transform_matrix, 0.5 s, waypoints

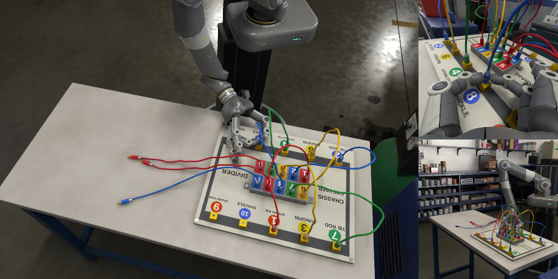R 453 -118 55, 90 34 -28, 38 -92 9, 10, tips 0 -20 160, 30 95 177, 0 13 160, -30 95 176. Base. Camera 986 -405 919, -55 12 -83, 22 98 0
matrix: 0.227 0.380 0.897 0.453 0.184 -0.921 0.344 -0.118 0.956 0.087 -0.279 0.055; gripper: 0.010; thumb: 0.000 -0.020 0.160; index: 0.030 0.095 0.177; middle: 0.000 0.013 0.160; ring: -0.030 0.095 0.176
base: 0.000 0.000 0.000

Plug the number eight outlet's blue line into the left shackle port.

matrix: 0.227 0.381 0.896 0.453 0.184 -0.921 0.344 -0.116 0.956 0.087 -0.279 0.069; gripper: 0.008; thumb: 0.000 -0.015 0.158; index: 0.030 0.124 0.157; middle: 0.000 0.012 0.160; ring: -0.030 0.124 0.157
base: 0.001 0.000 0.001
